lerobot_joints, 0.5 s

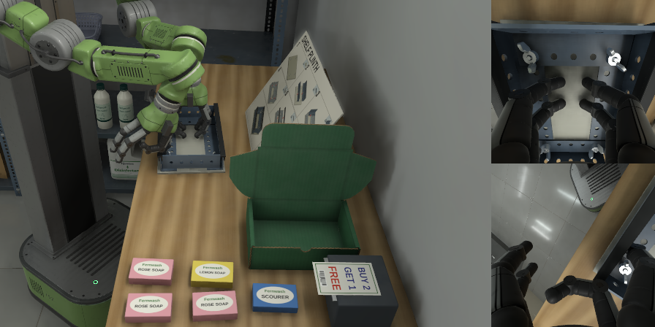R joints -19 -7 59 44 94 165 54, 422 -123 47, -31 -27 -91, 35 86 -38, 123, tips 19 -66 147, 18 73 144, -18 -22 97, -18 -65 146. L joints -21 -18 45 77 132 131 15, 420 66 19, 1 0 -100, 76 66 1, 22, tips 19 19 145, 18 -19 144, -18 -19 145, -18 18 145. Torso joints 835. Base. Camera 1151 -819 791, -42 68 -61, 82 56 6
{"right_j1.pos": -18.8, "right_j2.pos": -6.6, "right_j3.pos": 58.9, "right_j4.pos": 43.8, "right_j5.pos": 94.2, "right_j6.pos": 165.2, "right_j7.pos": 54.4, "right_grip.pos": 97, "right_thumb_x.pos": 18.8, "right_thumb_y.pos": -65.8, "right_thumb_z.pos": 146.8, "right_index_x.pos": 18.4, "right_index_y.pos": 72.8, "right_index_z.pos": 144.2, "right_middle_x.pos": -18.4, "right_middle_y.pos": -21.5, "right_middle_z.pos": 97.4, "right_ring_x.pos": -18.4, "right_ring_y.pos": -65.1, "right_ring_z.pos": 146.4, "left_j1.pos": -21.4, "left_j2.pos": -17.7, "left_j3.pos": 44.9, "left_j4.pos": 77.4, "left_j5.pos": 132.0, "left_j6.pos": 131.0, "left_j7.pos": 14.5, "left_grip.pos": 17, "left_thumb_x.pos": 19.0, "left_thumb_y.pos": 19.3, "left_thumb_z.pos": 144.9, "left_index_x.pos": 18.4, "left_index_y.pos": -18.7, "left_index_z.pos": 144.5, "left_middle_x.pos": -18.4, "left_middle_y.pos": -18.6, "left_middle_z.pos": 144.7, "left_ring_x.pos": -18.4, "left_ring_y.pos": 17.7, "left_ring_z.pos": 145.0, "t1.pos": 835.3, "forward.pos": 0.0, "left.pos": 0.0, "turn_left.pos": 0.0}

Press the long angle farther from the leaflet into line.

{"right_j1.pos": -17.8, "right_j2.pos": -9.0, "right_j3.pos": 60.9, "right_j4.pos": 42.7, "right_j5.pos": 97.4, "right_j6.pos": 161.1, "right_j7.pos": 56.7, "right_grip.pos": 92, "right_thumb_x.pos": 18.7, "right_thumb_y.pos": -65.0, "right_thumb_z.pos": 146.7, "right_index_x.pos": 18.4, "right_index_y.pos": 65.0, "right_index_z.pos": 146.9, "right_middle_x.pos": -18.4, "right_middle_y.pos": -21.6, "right_middle_z.pos": 98.0, "right_ring_x.pos": -18.4, "right_ring_y.pos": -65.5, "right_ring_z.pos": 146.3, "left_j1.pos": -21.1, "left_j2.pos": -16.8, "left_j3.pos": 42.0, "left_j4.pos": 77.3, "left_j5.pos": 134.0, "left_j6.pos": 128.8, "left_j7.pos": 15.9, "left_grip.pos": 22, "left_thumb_x.pos": 18.7, "left_thumb_y.pos": 21.2, "left_thumb_z.pos": 146.1, "left_index_x.pos": 18.4, "left_index_y.pos": -22.3, "left_index_z.pos": 146.1, "left_middle_x.pos": -18.4, "left_middle_y.pos": -20.7, "left_middle_z.pos": 146.0, "left_ring_x.pos": -18.4, "left_ring_y.pos": 21.7, "left_ring_z.pos": 146.5, "t1.pos": 838.2, "forward.pos": 0.0, "left.pos": 0.0, "turn_left.pos": 0.0}
